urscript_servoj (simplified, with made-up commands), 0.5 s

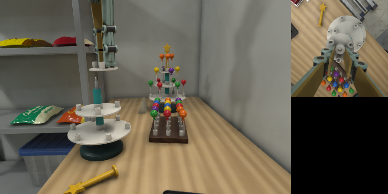R joints 34 38 104 -1 37 20, 660 -430 289, 0 -1 -100, 80 59 -1, 24. Torso joints 221. Base. Camera 125 -542 296, 97 1 -23, 0 -100 -3
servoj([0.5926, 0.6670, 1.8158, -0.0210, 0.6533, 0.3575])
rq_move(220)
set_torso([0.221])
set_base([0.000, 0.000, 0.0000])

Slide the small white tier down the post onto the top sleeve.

servoj([0.5560, 0.6798, 1.8287, -0.0063, 0.6322, 0.5207])
rq_move(235)
set_base([0.000, 0.000, -0.0002])
